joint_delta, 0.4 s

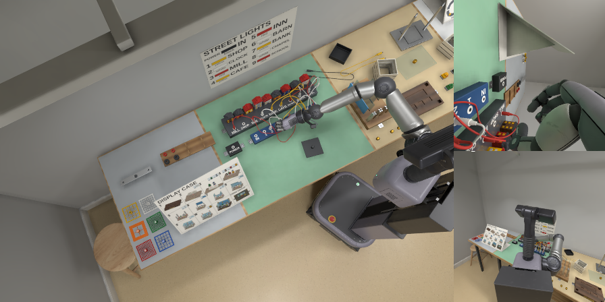R joints 107 24 52 89 -13 7 -102, 620 62 143, 69 12 -72, 9 97 24, 11, tips 14 23 90, 14 56 91, 6 36 63, -8 34 56. Torso joints 758. Base. Camera 348 568 1687, 24 -15 -96, -77 -63 -9

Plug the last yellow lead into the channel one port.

R499500501498499499500501t500500500i500500500m500500500r500500500 B496382601
